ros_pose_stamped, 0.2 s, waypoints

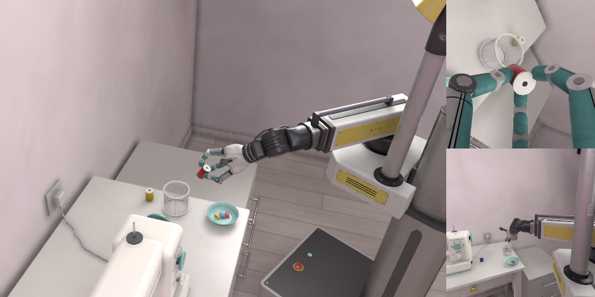R 401 507 957, 70 35 -62, 66 -63 40, 25, tips 0 -19 145, 20 12 145, -16 9 146. Camera -318 1401 1893, 48 -65 -59, -76 -64 8
pose: {position: {x: 0.4010, y: 0.5066, z: 0.9574}, orientation: {x: 0.791, y: 0.427, z: 0.439, w: 0.013}}
gripper: {position: 0.0246}
thumb: {thumb_x: 0.0000, thumb_y: -0.0188, thumb_z: 0.1454}
index: {index_x: 0.0203, index_y: 0.0118, index_z: 0.1455}
middle: {middle_x: -0.0162, middle_y: 0.0092, middle_z: 0.1456}

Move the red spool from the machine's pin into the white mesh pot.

pose: {position: {x: 0.4010, y: 0.5066, z: 0.9475}, orientation: {x: 0.790, y: 0.427, z: 0.441, w: 0.013}}
gripper: {position: 0.0100}
thumb: {thumb_x: -0.0010, thumb_y: -0.0069, thumb_z: 0.1395}
index: {index_x: 0.0082, index_y: 0.0047, index_z: 0.1403}
middle: {middle_x: -0.0022, middle_y: 0.0002, middle_z: 0.1376}
